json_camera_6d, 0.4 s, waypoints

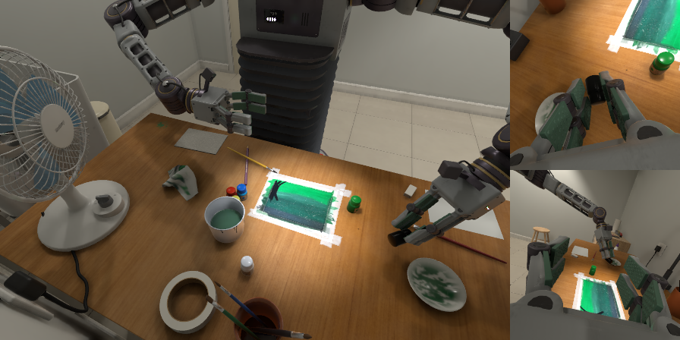R -2 -134 596, 92 27 -28, -39 67 -63, 81. L 312 119 500, -60 69 41, -29 -66 70, 25. Camera 525, -3 -70 -72
{"right": {"position": [-0.002, -0.134, 0.596], "rotation": [-0.022, -0.693, -0.721, -0.388, 0.670, -0.633], "gripper": 0.081}, "left": {"position": [0.312, 0.119, 0.500], "rotation": [-0.748, -0.301, -0.591, -0.285, -0.658, 0.697], "gripper": 0.025}}

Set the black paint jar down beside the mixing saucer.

{"right": {"position": [-0.002, -0.134, 0.596], "rotation": [-0.022, -0.693, -0.721, -0.388, 0.670, -0.632], "gripper": 0.081}, "left": {"position": [0.288, 0.124, 0.492], "rotation": [-0.959, -0.101, -0.264, -0.144, -0.631, 0.763], "gripper": 0.000}}
